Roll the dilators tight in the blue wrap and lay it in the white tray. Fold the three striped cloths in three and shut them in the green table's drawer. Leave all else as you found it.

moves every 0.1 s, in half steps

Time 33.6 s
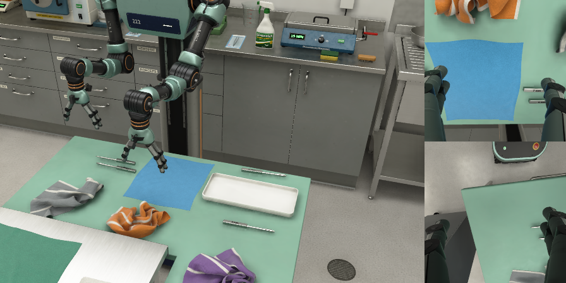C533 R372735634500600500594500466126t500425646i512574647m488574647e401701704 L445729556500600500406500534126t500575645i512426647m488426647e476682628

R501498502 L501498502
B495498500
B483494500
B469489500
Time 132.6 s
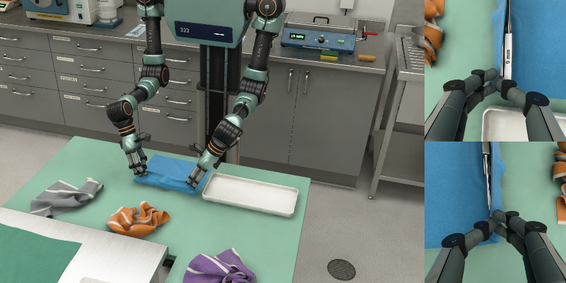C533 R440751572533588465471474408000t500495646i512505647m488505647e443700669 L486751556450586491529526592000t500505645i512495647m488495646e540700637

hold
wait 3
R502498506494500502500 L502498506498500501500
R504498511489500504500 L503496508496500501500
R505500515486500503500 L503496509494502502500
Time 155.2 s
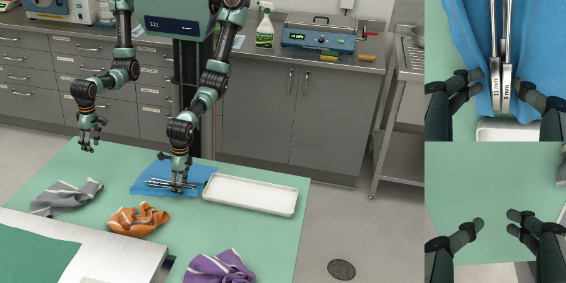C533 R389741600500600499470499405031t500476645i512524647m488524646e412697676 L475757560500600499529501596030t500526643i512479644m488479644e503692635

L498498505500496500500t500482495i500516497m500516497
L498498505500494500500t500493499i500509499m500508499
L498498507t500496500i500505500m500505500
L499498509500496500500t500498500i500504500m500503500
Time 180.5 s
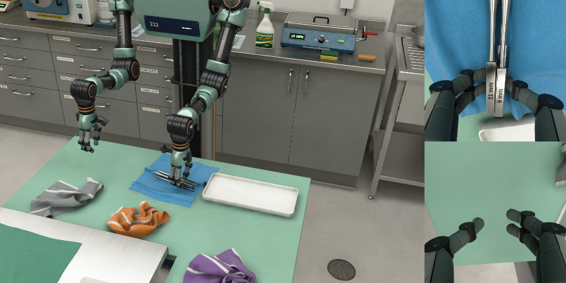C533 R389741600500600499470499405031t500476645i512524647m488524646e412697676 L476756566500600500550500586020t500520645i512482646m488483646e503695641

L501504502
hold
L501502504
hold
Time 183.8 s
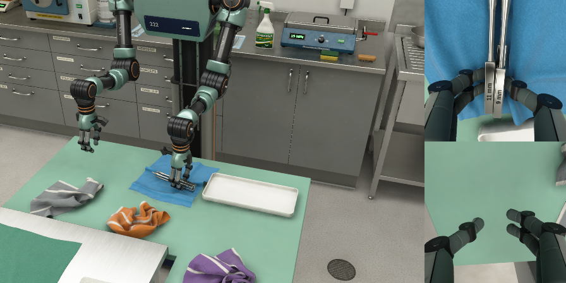C533 R389741600500600499470499405031t500476645i512524647m488524646e412697676 L476758566500600500550500586020t500518645i512481646m488481646e503695640

Lm500519493
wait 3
L501496502
L501492502
L501490502
L499486503
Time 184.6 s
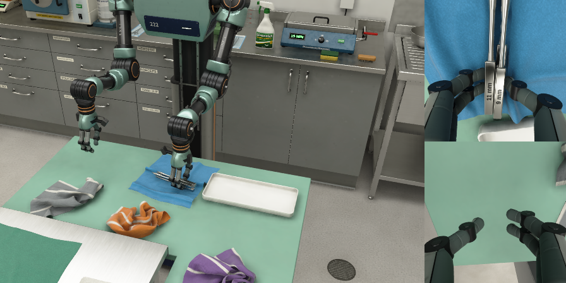C533 R389741600500600499470499405031t500476645i512524647m488524646e412697676 L476757566500600500550500586020t500518645i512481646m488481646e503695641

L499484503
L501486502
L501490502
hold
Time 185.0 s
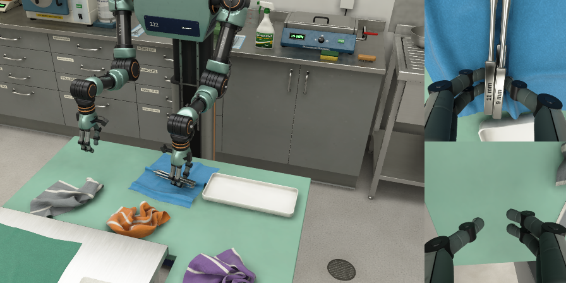C533 R389741600500600499470499405031t500476645i512524647m488524646e412697676 L476756566500600500550500586020t500518645i512481646m488481646e503695641

hold
L501498502
hold
hold
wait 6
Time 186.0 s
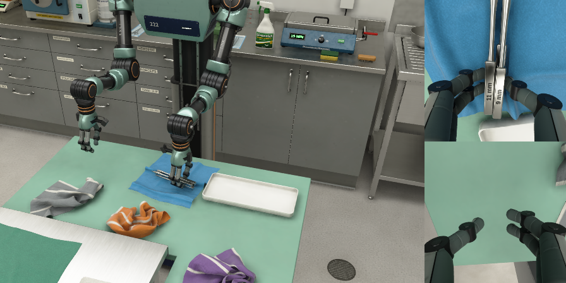C533 R389741600500600499470499405031t500476645i512524647m488524646e412697676 L476756566500600500550500586020t500518645i512481646m488481646e503695641

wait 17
L501494502
L501492502
L501488504
L501486504
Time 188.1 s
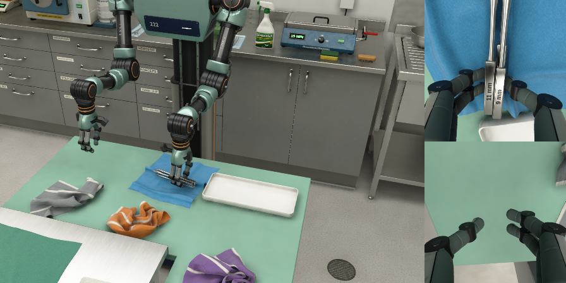C533 R389741600500600499470499405031t500476645i512524647m488524646e412697676 L476755566500600500550500586020t500518645i512481646m488481646e503695641

L499486504
L499486504
L501488504
L501490502
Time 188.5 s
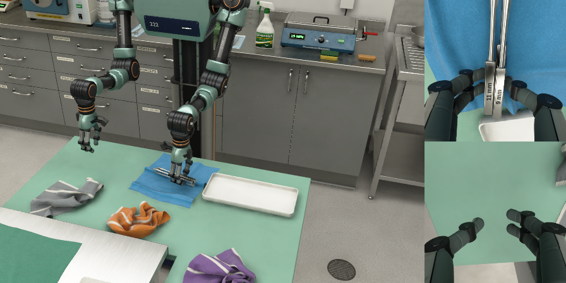C533 R389741600500600499470499405031t500476645i512524647m488524646e412697676 L476753566500600500550500586020t500518645i512481646m488481646e503695641

hold
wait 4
L501496504
L502496506
L503496509500498500500
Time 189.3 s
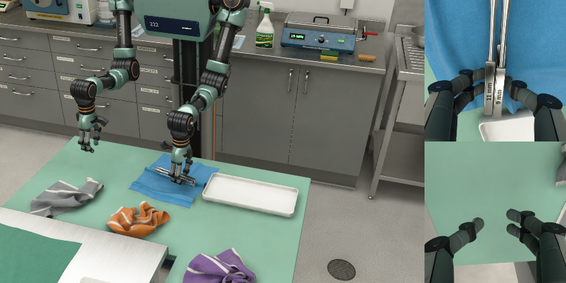C533 R389741600500600499470499405031t500476645i512524647m488524646e412697676 L476753566500600500550500586020t500518645i512481646m488481646e503695642

L504496511
L505496515500496500500
L506494517500496500500
L507494519500496500500
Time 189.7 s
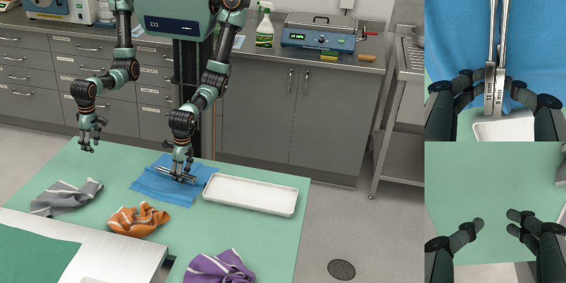C533 R389741600500600499470499405031t500476645i512524647m488524646e412697676 L477752569500600500548500588020t500518645i512481646m488481646e504696644

L507496519500494500500
L507496519
L507496519500496500500
L509500520500496500500
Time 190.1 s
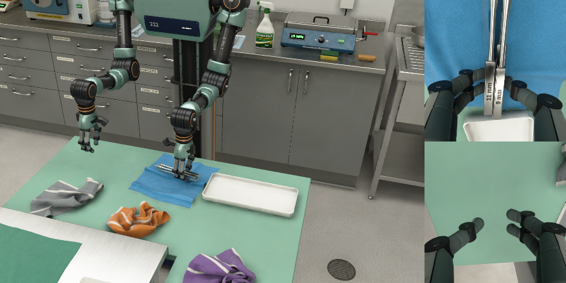C533 R389741600500600499470499405031t500476645i512524647m488524646e412697676 L478752572500600500545500589020t500518645i512481646m488481646e504697648

L509502520
L507506519500498500500
L505508515
L504510511500498500500
